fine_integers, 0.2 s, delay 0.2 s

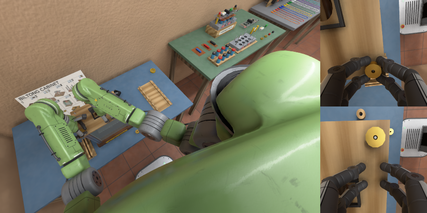R 496 44 1014, 1 0 -100, -100 -2 -1, 24, tips 18 -21 147, 18 19 147, -18 19 147, -18 -19 147. L 488 206 1014, 1 0 -100, -99 14 0, 8, tips 19 11 147, 18 -12 147, -18 -13 147, -18 12 147. Base. Camera 83 -35 1676, 40 -27 -88, -56 -83 0
49621,4441,101409,-22356,22000,-60,2443,1843,-2110,14744,1842,1933,14692,-1842,1917,14692,-1842,-1945,14716,48847,20553,101406,-20580,23651,-3,785,1877,1141,14689,1842,-1244,14673,-1842,-1309,14693,-1842,1239,14665,0,0,0

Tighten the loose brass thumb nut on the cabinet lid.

49462,4251,100217,-22448,22069,33,2951,1843,-2294,14862,1842,2213,14872,-1842,2217,14892,-1842,-2029,14836,48966,20581,100932,-17181,26227,-21,0,1890,-390,13945,1842,840,13640,-1842,868,13673,-1842,-804,13709,-6,1,-1
